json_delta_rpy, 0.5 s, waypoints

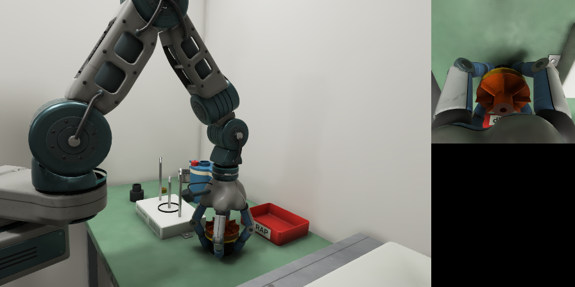R 432 -242 21, 0 0 -100, 86 52 0, 53, tips 0 -35 157, 36 0 157, 0 36 157, -36 0 157. Base. Camera -60 -621 375, 75 63 -19, 65 -76 5

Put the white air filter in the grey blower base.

{"arm": {"position": {"x": -0.4, "y": 0.4, "z": -0.2}, "rotation": {"roll": -0.1, "pitch": 0.0, "yaw": 0.0}, "grip": 0.58, "thumb": {"thumb_x": 0.0, "thumb_y": -21.3, "thumb_z": 0.0}, "index": {"index_x": 21.1, "index_y": 0.0, "index_z": 0.0}, "middle": {"middle_x": 0.0, "middle_y": 20.0, "middle_z": 0.0}, "ring": {"ring_x": -21.1, "ring_y": 0.0, "ring_z": 0.0}}, "base": {"forward": 0.1, "left": 0.0, "turn_left": 0.0}}
